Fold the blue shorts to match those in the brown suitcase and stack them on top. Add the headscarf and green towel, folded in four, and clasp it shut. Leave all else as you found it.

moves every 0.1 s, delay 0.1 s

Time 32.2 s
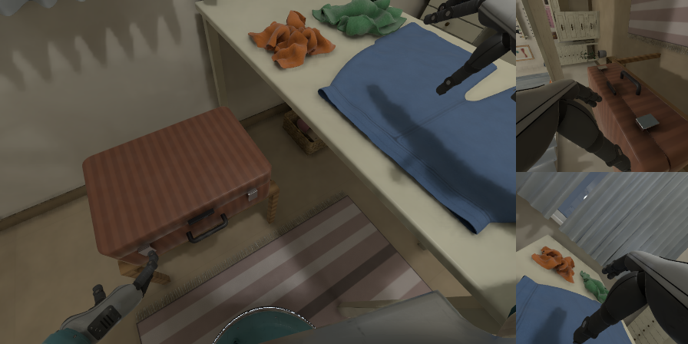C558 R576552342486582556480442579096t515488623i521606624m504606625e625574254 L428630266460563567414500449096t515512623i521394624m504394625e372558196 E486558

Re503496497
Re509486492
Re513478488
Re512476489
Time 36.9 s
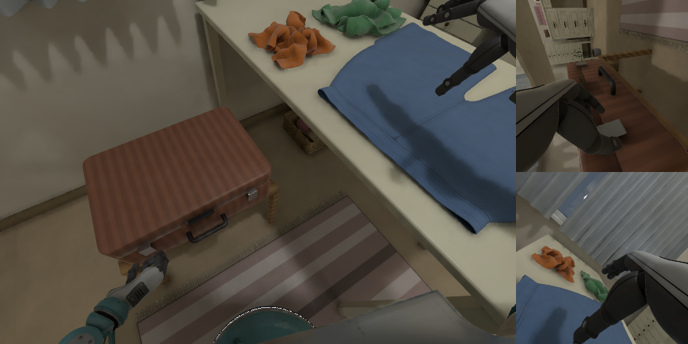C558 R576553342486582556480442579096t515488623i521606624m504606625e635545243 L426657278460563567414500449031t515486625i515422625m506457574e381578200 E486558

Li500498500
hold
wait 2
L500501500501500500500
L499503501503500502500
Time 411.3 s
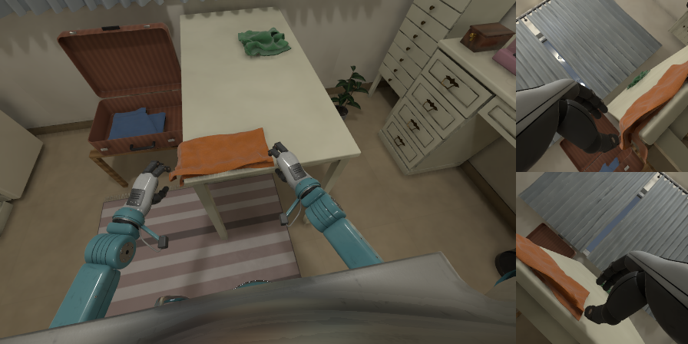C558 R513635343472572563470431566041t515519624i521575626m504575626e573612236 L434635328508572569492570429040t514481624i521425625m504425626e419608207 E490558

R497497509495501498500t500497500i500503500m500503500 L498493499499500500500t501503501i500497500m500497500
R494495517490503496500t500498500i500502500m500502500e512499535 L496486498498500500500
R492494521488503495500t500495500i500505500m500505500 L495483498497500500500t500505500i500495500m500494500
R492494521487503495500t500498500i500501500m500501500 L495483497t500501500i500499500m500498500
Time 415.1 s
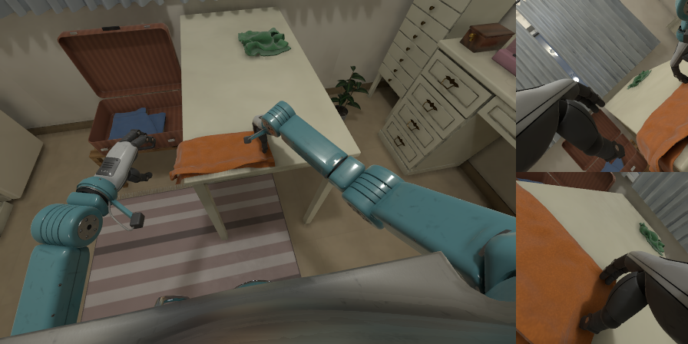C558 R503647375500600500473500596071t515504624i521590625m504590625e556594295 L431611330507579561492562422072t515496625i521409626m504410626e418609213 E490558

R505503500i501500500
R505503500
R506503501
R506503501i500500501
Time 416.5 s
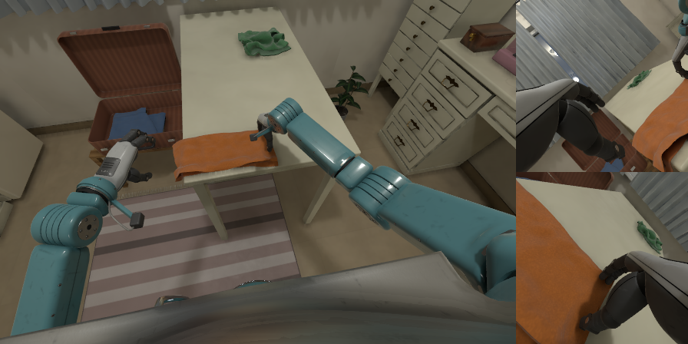C558 R506643374500600500473500596072t515503625i521590625m504591625e559594295 L431611330507579561492562422074t515497625i521409626m504408626e418609213 E490558

R508478484507498503500t500498500i500502500m500501500 L504501496501500500500i500498500m501499500
R510482478510496504500 L506501495501501500500
R511484475512496505500i500501500m500501500 L507501495502501500500t500501500m500499500
R512485475512496505500 L507502495502501500500
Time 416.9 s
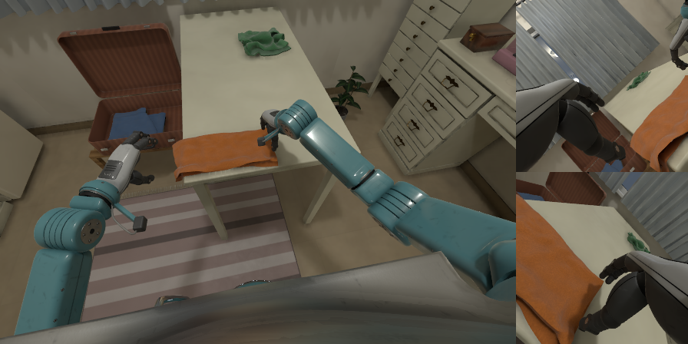C558 R509635368495599511470488595075t515502625i521592625m504592625e568598289 L433611328508578562491563423076t515499625i521407626m504408626e419609212 E490558

R512485475512496505500t500499500i500501500m500501500 L507503495502501500500t500502500i500499500m500499500
R512485475512495505500m500501500 L507502495502501500500
R512485475512495506500t501498500i500501500m500502500 L507502495501501500500i500499500m500498500
R512486475512496506500i500501500 L507501495501502500500
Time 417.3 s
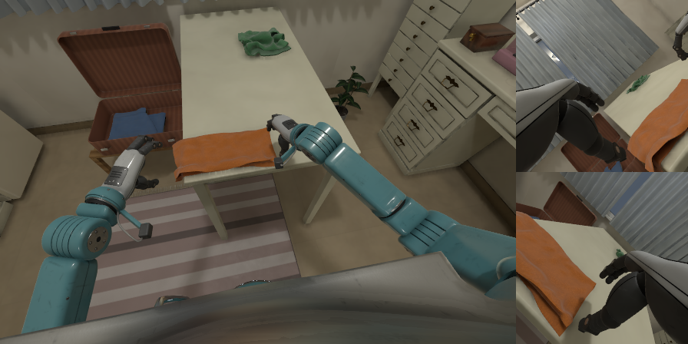C558 R514628358486595528465469588077t515501625i521593625m504593625e581603276 L436612326508576564490565425079t515500625i521407626m504407626e420609208 E490558

R512486475512496505500i500502500 L507501494502502500500t501501500i500499500
R511486476513496505500t500499500m500501500 L507502494502501499500
R512486476513496505500t500499500m500501500 L507502495502501499500i500498500m500499500
R512486476512496505500t500499500m500501500 L507502495502501500500
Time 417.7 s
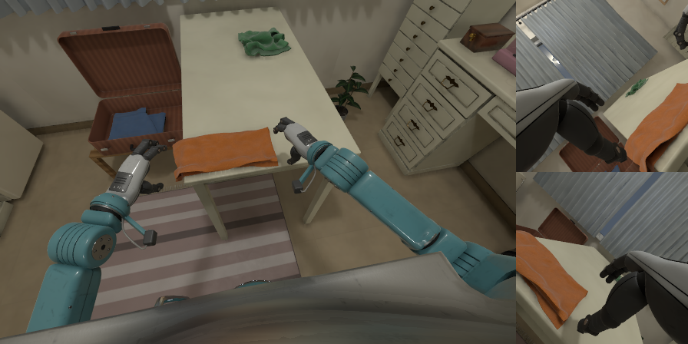C558 R520620346476585546464448577080t515499625i521595625m504594625e595603258 L440613324511574567489567427081t515501625i522405626m504405626e421608205 E490558

R512486476512496505500t500498500i500501500m500502500 L507502494501501500500t500501500
R512487476512496505500t500499500 L507502495501501500500
R511488478511496504500m500501500 L506501496502501500500
R506493488506498503500 L503501497
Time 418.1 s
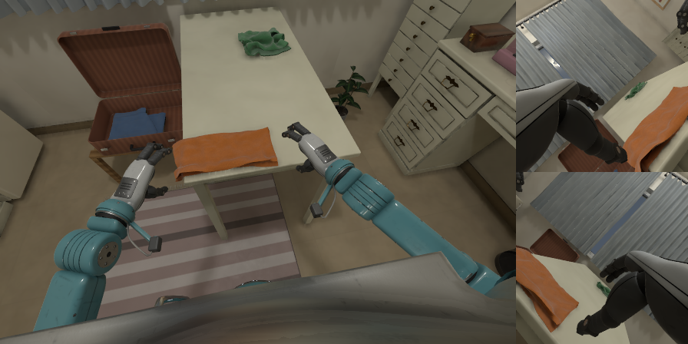C558 R524615338468575557463434566083t515498624i521595625m504596625e600601246 L443613322511573568488569428083t515502625i522404626m504405626e422608203 E490558

hold
R500501501500500500500
hold
B500501499
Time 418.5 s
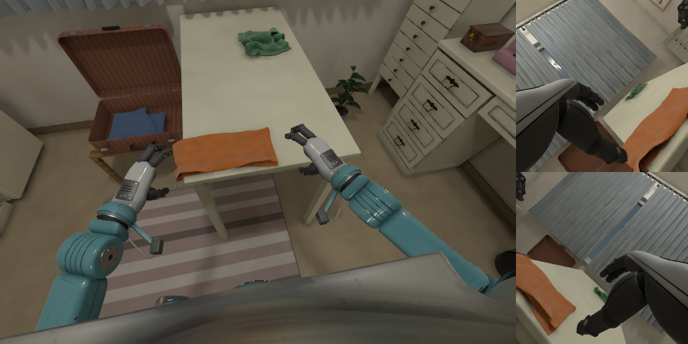C558 R525613336466573559464431563083t515498624i521595625m504596625e601600241 L443613321512572568487569429083t515502625i522404626m504405626e423608201 E490558

B499506495
B498514490
B496524483
B495532476
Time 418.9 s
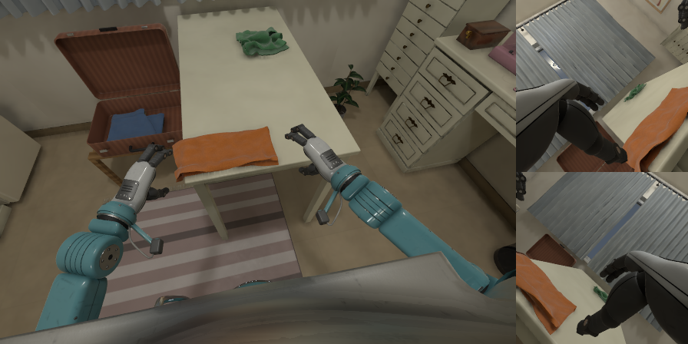C558 R524614336466573559464431563083t515498624i521595625m504596625e601600241 L443613321511572568487569429083t515502625i522404626m504405626e422608201 E490558

B494540470
B493547465
B493553461
B493558457
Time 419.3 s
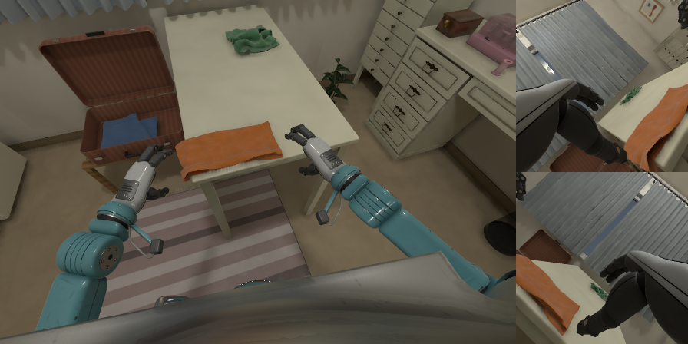C558 R524614336466573559464431563083t515498624i521595625m504596625e603600243 L443613321511572568487569429083t515502625i522404626m504405626e425608201 E490558

B492562454
B492565452
B492566450
B492567449
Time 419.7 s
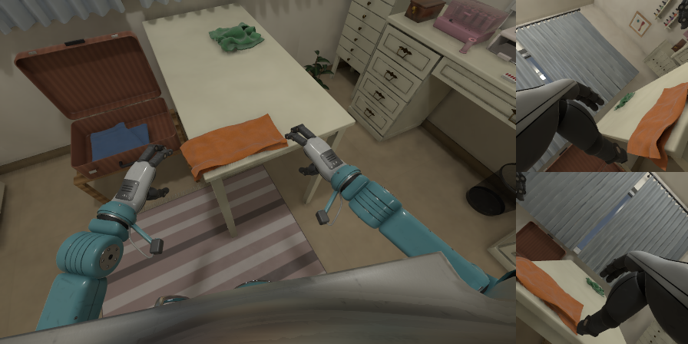C558 R525614336466573559464431563083t515498624i521595625m504596625e604600244 L443613321511572568487569429083t515502625i522404626m504405626e426608202 E490558

B491567450
B491565452
B492562454
B493558456
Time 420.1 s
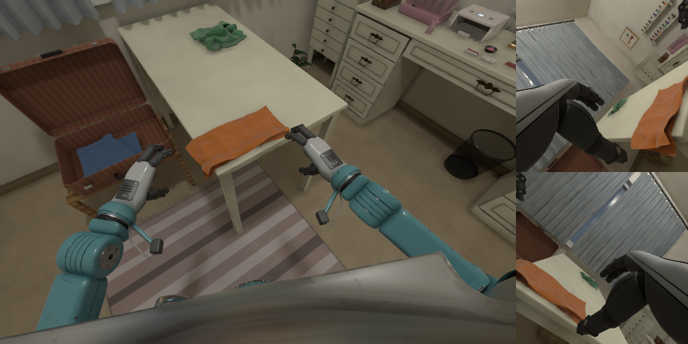C558 R525613336466573559464431563083t515498624i521595625m504596625e601600241 L443613321511572568487569429083t515502625i522404626m504405626e423608202 E490558

B493553460
B494547465
L501500500 B494540470
B495532476
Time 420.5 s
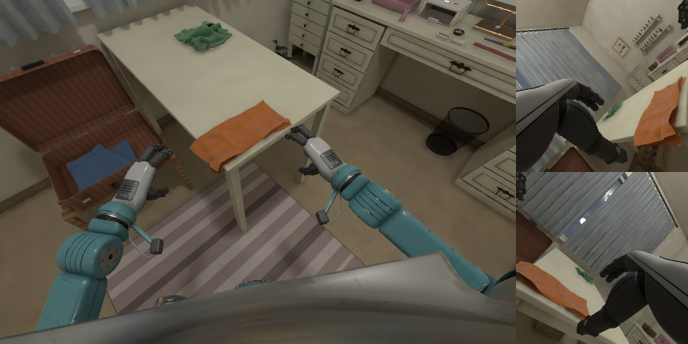C558 R525614336466573559464431563083t515498624i521595625m504596625e602600241 L443613321512572568487569429083t515502625i522404626m504405626e423608202 E490558

B496524482
B498516488
B499507494
B500505494
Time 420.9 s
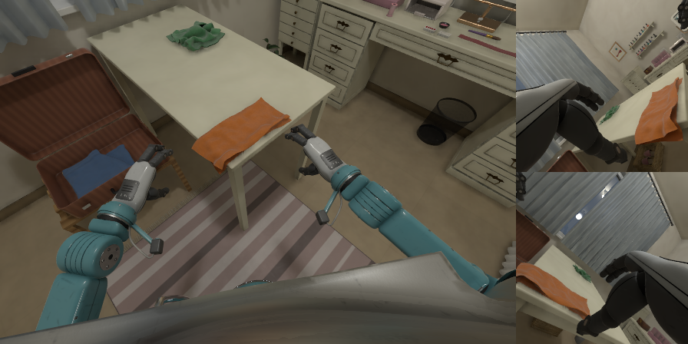C558 R525614336466573559464432563083t515498624i521595625m504596625e602600241 L443613321512572568488569429083t515502625i522404626m504405626e423608202 E490558

B500513485
B501525472
B501536459
B502545448
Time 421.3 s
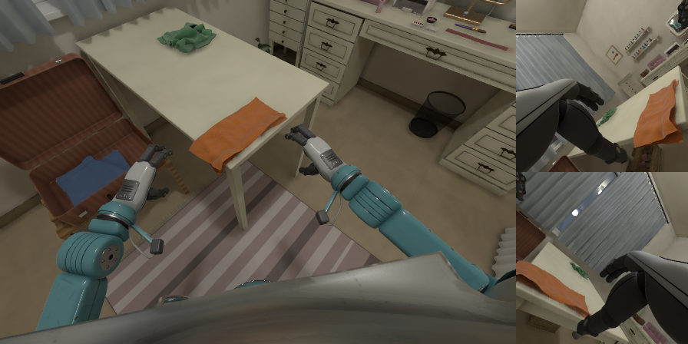C558 R525614336466573559464431563083t515498624i521595625m504596625e601600241 L443613321511572568487569429083t515502625i522404626m504405626e423608202 E490558

B503553440
B504559433
B504562428
B505564426
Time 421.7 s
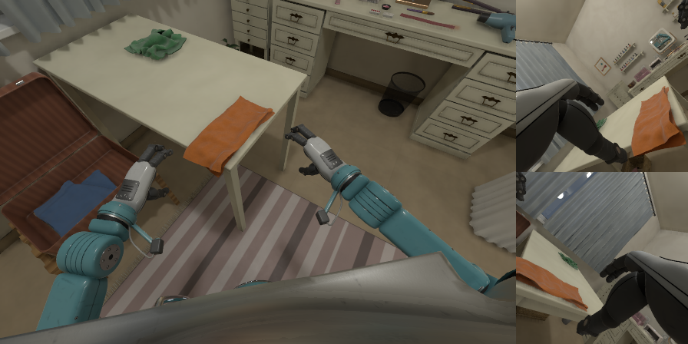C558 R525614336466573559464432563083t515498624i521595625m504596625e602600241 L443613321511572568488569429083t515502625i522404626m504405626e423608202 E490558

B505564427
B505561429
B504557434
B503551441
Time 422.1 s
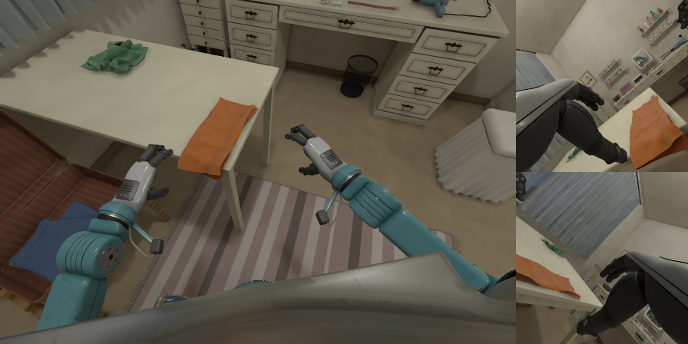C558 R525613336466573559464432563083t515498624i521595625m504596625e604600244 L443613321511572568488569429083t515502625i522404626m504405626e427608200 E490558

B502543449
B502534460
B501524472
B500513485
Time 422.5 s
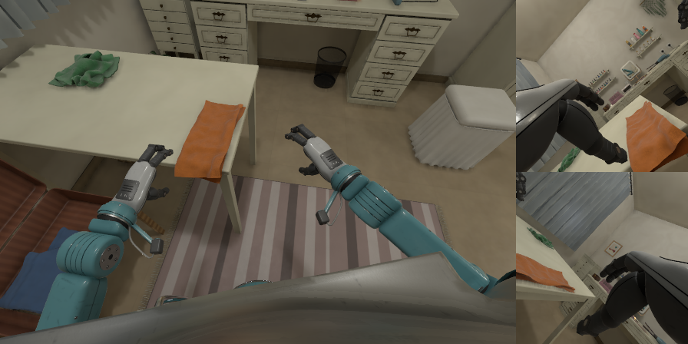C558 R525614336466573559464432563083t515498624i521595625m504596625e602600241 L443613321512572568488569429083t515502625i522404626m504405626e423608202 E490558

B500506494
B502510494
B504521486
B506534478
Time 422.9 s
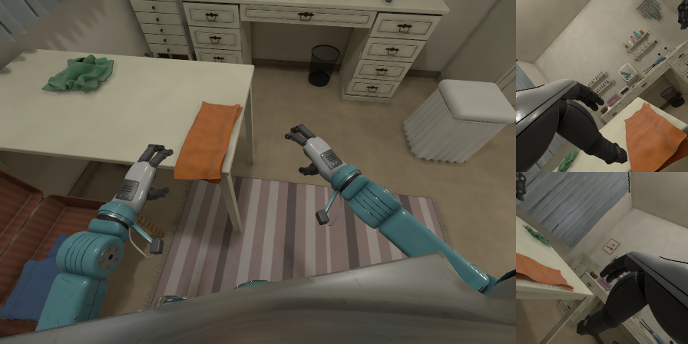C558 R524614336465573559464431563083t515498624i521595625m504596625e601600241 L443613321511572568487569429083t515502625i522404626m504405626e423608201 E490558

B509544471
B511552466
B512558462
B512562459
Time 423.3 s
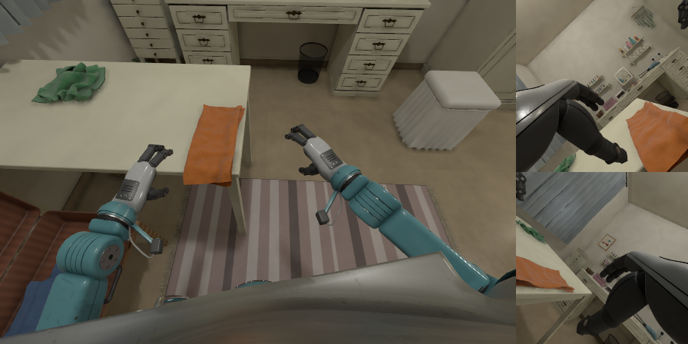C558 R524614336466573559464431563083t515498624i521595625m504596625e604600242 L443613321511572568487569429083t515502625i522404626m504405626e426608200 E490558

B513562458
B513560460
B512555463
B510549467
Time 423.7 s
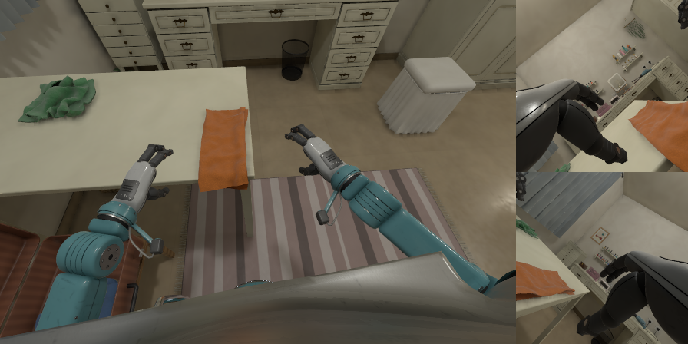C558 R525614336466573559464432563083t515498624i521595625m504596625e602600241 L443613321512572568488569429083t515502625i522404626m504405626e423608202 E490558

B508541473
B506530480
B504519487
hold
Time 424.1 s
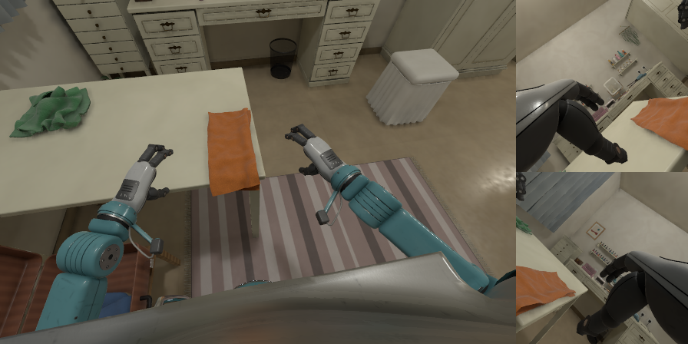C558 R525614336466573559464432563083t515498624i521595625m504596625e603600241 L443613321512572568488569429083t515502625i522404626m504405626e424608201 E490558

hold
hold
hold
hold
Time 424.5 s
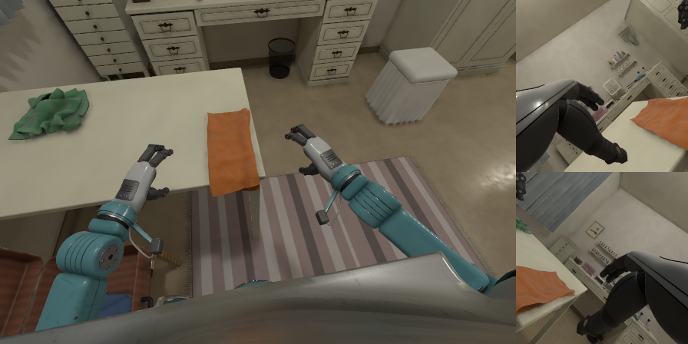C558 R525614336466573559464432563083t515498624i521595625m504596625e601600241 L443613321512572568487569429083t515502625i522404626m504405626e422608202 E490558

hold
hold
R495507496502500501500t500499500i500502500m500501500 L505507498502500500500t500501500i500499500m500498500
R489514491503500502500t500497500i500503500m500503500 L510514495504500499500t500503500i500497500m500497500
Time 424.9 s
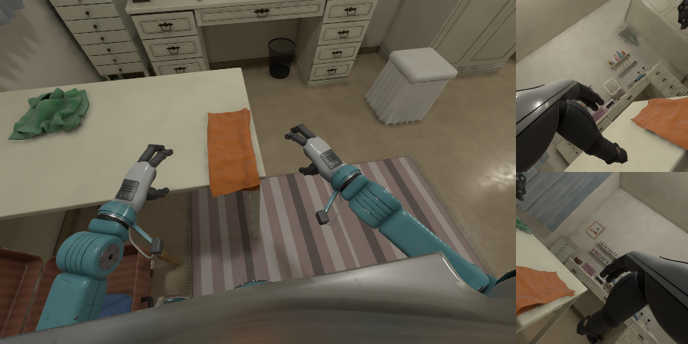C558 R524615335465572560464431562083t515498624i521596625m504596625e600601239 L444614321512571569487570430083t515503625i522404626m504404626e423608201 E490558

R487517489504500502500 L513517493504500499500
R487517490504500502500i500502500 L514517494504499499500t500503500i500497500m500497500
R487517490504500502500t500498500m500502500 L513517495504499499500
R488517490504500502500t500498500i500502500m500503500 L513517494504500500500t500502500i499498500m500497500
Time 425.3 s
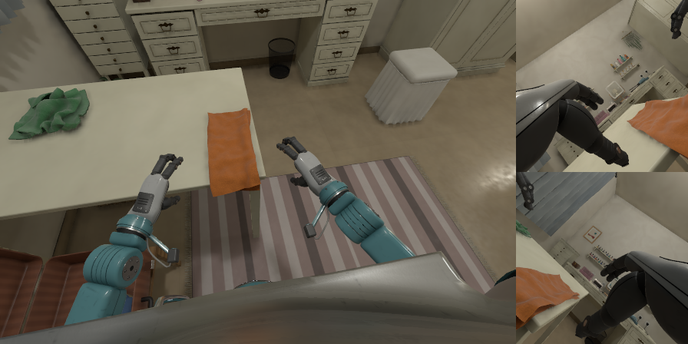C558 R518622331463567564466426558090t515494624i521599625m504599625e588606229 L449622319512567573489574434091t515507625i522400626m504401626e428607197 E490558

R488517490504500502500t500498500 L513517494504500499500
R487517490503501503500t500498500i500503500m500502500 L513517494504500499500t500502500i500498500m500497500
R487517490503501503500m500502500 L513517495504500499500
R487516490504500502500t500498499i500502499m500503500 L512517495504500499500t500503499i500498499m500497499
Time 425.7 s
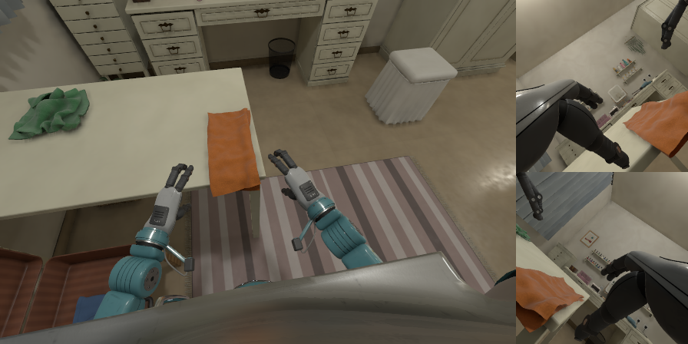C558 R513629327461562568470422554096t515492624i522603625m504602625e575608220 L455629316512562577490578439095t515508624i521398625m504398626e431607195 E490558

R488517490504500502500 L512517494505500499500
R488517490504500502500t500497499i500502499m500503500 L513517494505500500500t500503499i500497499m500497500
R487517490504500502500 L513517495504500500500
R487515491503500502500 L512515496503499499500
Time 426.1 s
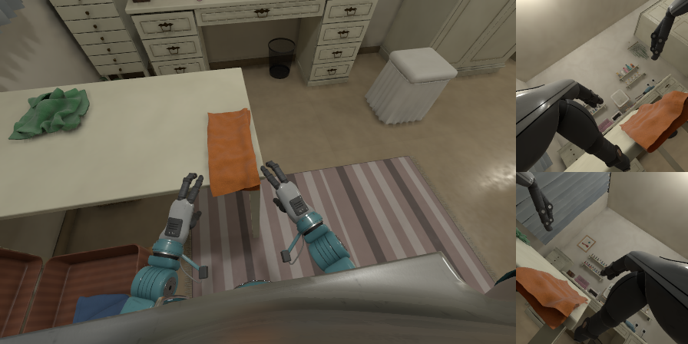C558 R507636323460556572472417549096t515489623i521600626m504605625e563607215 L460636314513556582491583444096t515511623i521398626m504395625e434608196 E490558

R493510495e496501501 L507510497502500499500i500497499
Re513502506
R500501500500500500500e519502508 L500500500500500500500
Re518501508
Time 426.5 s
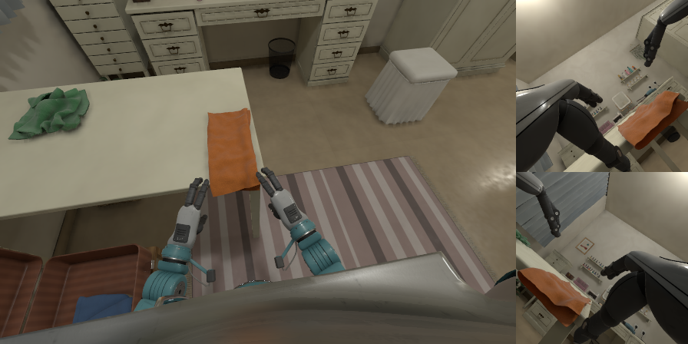C558 R505638321459555573473417548096t515489623i521600626m504606625e564608217 L462638313513555583492584446096t515512623i521397625m504394626e436608196 E490558

Re517501508 L500500500
Re516501508
Re515501509
Re516501510
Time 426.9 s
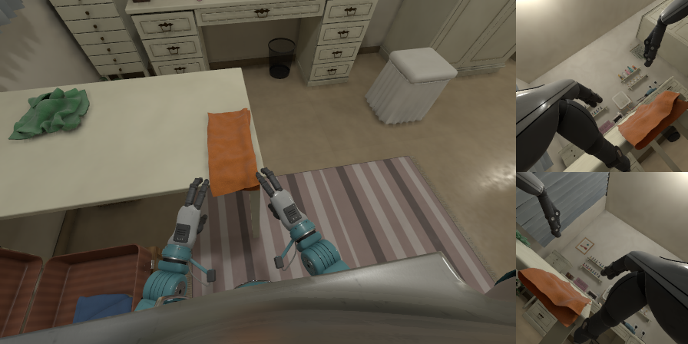C558 R505638321459555573473417548096t515489623i521600626m504606625e570608219 L462638313513555583492584446096t515512623i521396625m504394626e436608196 E490558

Re516500511
Re516500512
Re516500513
R500500500e517499515
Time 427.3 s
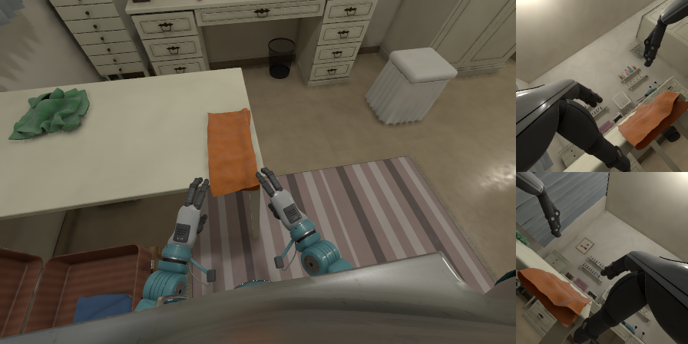C558 R505638321459555573473417548096t515489623i521600626m504606625e578608225 L462638313513555583492584446096t515512623i521396625m504394626e436608196 E490558

Re518498518
Re519498520
Re519498523
R500500500e518497526 L500501500
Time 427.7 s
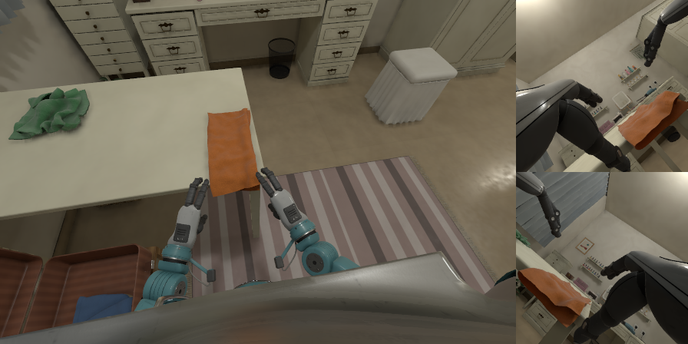C558 R505638321459555573473417548096t515489623i521600626m504606625e586608234 L462638313513555583492584446096t515512623i521396625m504394626e436608196 E490558

R496506499501500501500t500499500i500505498m500501500e508499522 L504507500501500500500i500498499m500499500
R492514498503500502500 L507513501503500500500
R490517503504500502500 L507516506504500499500
R491516510503500502500 L504517512504500499500
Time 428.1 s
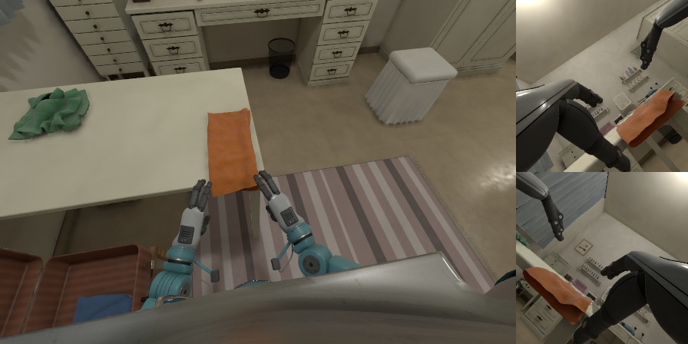C558 R502643321458551575475414545096t515487623i521601626m504606625e586608242 L464643315513551585492586449096t515512623i521398626m504394626e437609200 E490558

R492516514502500502500 L503517515503500500500
R492517514502500501500 L502517516503500500500
R492515514503500501500 L502515516
R491512515 L503513518502500499500
